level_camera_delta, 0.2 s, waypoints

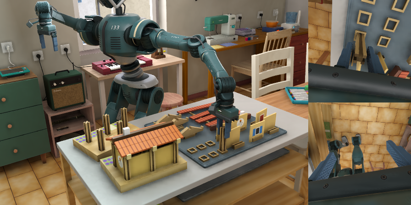R -580 362 1726, 0 100 0, -76 0 65, 110. L 259 622 1166, 0 100 0, -53 0 85, 31. Base. Camera 718, -1 38 93, 100 4 0

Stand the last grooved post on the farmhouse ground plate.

R500500500 L500500500500500500469 B500500500
